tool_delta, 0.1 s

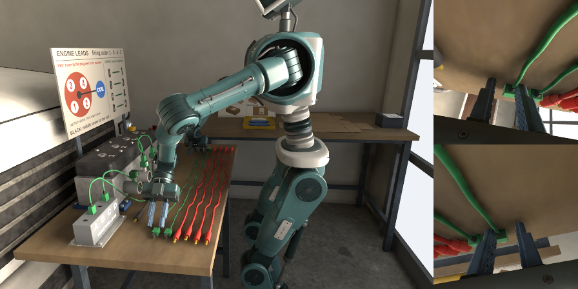R -103 495 1426, 9 70 70, -99 0 13, 27. L -196 494 750, -9 71 -70, 99 0 -13, 27. Base. Camera 512, -1 31 95, 100 2 0

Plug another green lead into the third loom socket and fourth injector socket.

R498490502 L498510502
